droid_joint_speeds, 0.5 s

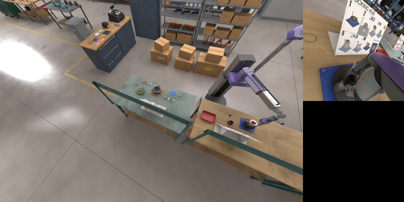R joints -21 89 216 -37 -86 89, 762 157 145, 1 1 -100, 41 -91 -1, 21, tips 15 29 122, 24 65 123, 6 65 123, -8 29 64, -17 31 56. Torso joints 711. Base. Camera 1362 -1116 1626, -45 -16 -88, -17 98 -9

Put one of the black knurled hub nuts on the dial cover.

[0.05, 0.01, 0.155, 0.27, -0.80, 1.19, 0.77, -0.002, -0.037, 0.012, 0.002, 0.016, 0.003, 0.001, 0.021, 0.007, 0.001, -0.002, 0.002, 0.000, 0.000, 0.000, 0.000, 0.000, 0.000, 0.000]
